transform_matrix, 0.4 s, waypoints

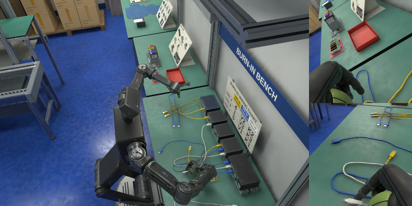R 340 -199 33, -56 3 -83, 9 100 -3, 0, tips 15 37 124, 17 56 126, 6 44 64, -10 41 57, -22 41 51. L 430 401 171, 17 1 -99, 0 -100 -1, 11, tips 15 -28 125, 15 -66 125, 6 -43 74, -10 -40 66, -21 -39 60. Base. Camera 103 -976 1498, 7 71 -70, 98 -17 -8
right matrix: -0.826 0.093 -0.556 0.340 0.091 0.995 0.030 -0.199 0.557 -0.026 -0.830 0.033; gripper: 0.000; thumb: 0.015 0.037 0.124; index: 0.017 0.056 0.126; middle: 0.006 0.044 0.064; ring: -0.010 0.041 0.057; little: -0.022 0.041 0.051
left matrix: 0.986 0.004 0.167 0.430 0.002 -1.000 0.010 0.401 0.167 -0.010 -0.986 0.171; gripper: 0.011; thumb: 0.015 -0.028 0.125; index: 0.015 -0.066 0.125; middle: 0.006 -0.043 0.074; ring: -0.010 -0.040 0.066; little: -0.021 -0.039 0.060
base: 0.000 0.000 0.000

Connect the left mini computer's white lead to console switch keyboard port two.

right matrix: -0.878 -0.078 -0.472 0.331 0.155 0.886 -0.436 -0.210 0.452 -0.456 -0.766 0.045; thumb: 0.016 0.052 0.119; index: 0.018 0.040 0.120; ring: -0.011 0.042 0.057; little: -0.021 0.041 0.051
left matrix: 0.986 0.004 0.168 0.430 0.003 -1.000 0.010 0.401 0.168 -0.009 -0.986 0.172; thumb: 0.015 -0.028 0.124; ring: -0.010 -0.041 0.065; little: -0.021 -0.039 0.059
base: 0.000 0.000 0.001
